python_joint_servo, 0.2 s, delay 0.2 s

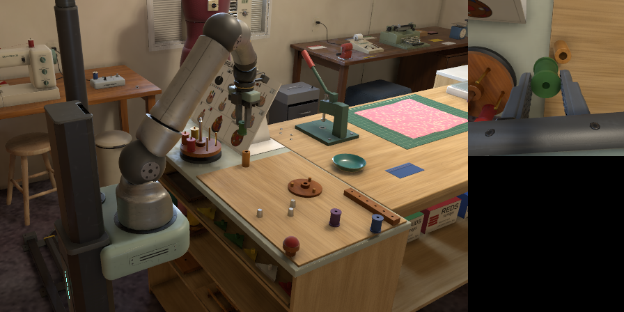R joints 1 35 42 95 -26 61 39, 507 260 162, 0 0 -100, 18 -98 0, 31. Torso joints 565. Base. Camera -342 -1039 786, 48 76 -44, 85 -52 3
arm.servo_j([0.016, 0.604, 0.735, 1.658, -0.454, 1.060, 0.683])
arm.gripper.move(0.031)
torso.move(0.565)
base.move(0.000, 0.000, 0.000)

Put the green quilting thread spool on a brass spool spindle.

arm.servo_j([-0.198, 0.684, 0.740, 1.479, -0.481, 1.166, 0.839])
arm.gripper.move(0.000)
